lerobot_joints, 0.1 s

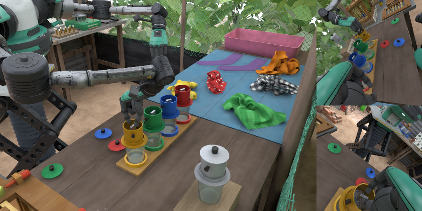R joints 79 40 -80 68 111 -106 -118, 470 -222 176, -1 0 -100, -86 51 1, 4, tips 14 33 125, 16 60 126, 6 44 74, -10 40 66, -21 39 60. L joints 73 52 -67 85 109 -77 -63, 507 197 221, 0 0 -100, 0 100 0, 5, tips 15 -32 124, 15 -61 125, 6 -44 74, -10 -40 66, -21 -39 60. Torso joints 296. Base. Camera 611 -924 649, -7 86 -51, 100 7 -1
{"right_j1.pos": 79.0, "right_j2.pos": 40.2, "right_j3.pos": -79.7, "right_j4.pos": 68.3, "right_j5.pos": 111.4, "right_j6.pos": -105.7, "right_j7.pos": -118.4, "right_grip.pos": 4, "right_thumb_x.pos": 14.5, "right_thumb_y.pos": 33.1, "right_thumb_z.pos": 124.5, "right_index_x.pos": 15.9, "right_index_y.pos": 60.1, "right_index_z.pos": 125.7, "right_middle_x.pos": 6.2, "right_middle_y.pos": 43.5, "right_middle_z.pos": 74.1, "right_ring_x.pos": -9.7, "right_ring_y.pos": 40.4, "right_ring_z.pos": 65.8, "right_little_x.pos": -21.5, "right_little_y.pos": 39.0, "right_little_z.pos": 59.7, "left_j1.pos": 73.2, "left_j2.pos": 52.3, "left_j3.pos": -67.1, "left_j4.pos": 84.6, "left_j5.pos": 109.5, "left_j6.pos": -76.9, "left_j7.pos": -63.3, "left_grip.pos": 5, "left_thumb_x.pos": 14.8, "left_thumb_y.pos": -32.4, "left_thumb_z.pos": 124.5, "left_index_x.pos": 15.4, "left_index_y.pos": -61.2, "left_index_z.pos": 125.4, "left_middle_x.pos": 6.1, "left_middle_y.pos": -43.5, "left_middle_z.pos": 73.8, "left_ring_x.pos": -10.1, "left_ring_y.pos": -39.8, "left_ring_z.pos": 66.1, "left_little_x.pos": -21.5, "left_little_y.pos": -39.3, "left_little_z.pos": 59.6, "t1.pos": 295.6, "forward.pos": 0.0, "left.pos": 0.0, "turn_left.pos": 0.0}

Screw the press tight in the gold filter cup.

{"right_j1.pos": 78.5, "right_j2.pos": 39.2, "right_j3.pos": -80.5, "right_j4.pos": 67.6, "right_j5.pos": 109.5, "right_j6.pos": -106.2, "right_j7.pos": -121.6, "right_grip.pos": 0, "right_thumb_x.pos": 14.5, "right_thumb_y.pos": 39.1, "right_thumb_z.pos": 124.5, "right_index_x.pos": 15.9, "right_index_y.pos": 54.2, "right_index_z.pos": 125.7, "right_middle_x.pos": 6.2, "right_middle_y.pos": 43.0, "right_middle_z.pos": 73.7, "right_ring_x.pos": -9.8, "right_ring_y.pos": 40.0, "right_ring_z.pos": 65.7, "right_little_x.pos": -21.1, "right_little_y.pos": 39.0, "right_little_z.pos": 59.2, "left_j1.pos": 73.2, "left_j2.pos": 52.3, "left_j3.pos": -67.1, "left_j4.pos": 84.7, "left_j5.pos": 109.5, "left_j6.pos": -76.8, "left_j7.pos": -63.3, "left_grip.pos": 5, "left_thumb_x.pos": 15.0, "left_thumb_y.pos": -32.5, "left_thumb_z.pos": 124.5, "left_index_x.pos": 15.1, "left_index_y.pos": -61.9, "left_index_z.pos": 125.3, "left_middle_x.pos": 6.1, "left_middle_y.pos": -43.5, "left_middle_z.pos": 74.0, "left_ring_x.pos": -10.1, "left_ring_y.pos": -39.7, "left_ring_z.pos": 66.1, "left_little_x.pos": -21.1, "left_little_y.pos": -39.1, "left_little_z.pos": 59.7, "t1.pos": 295.6, "forward.pos": 0.1, "left.pos": 0.2, "turn_left.pos": 0.0}
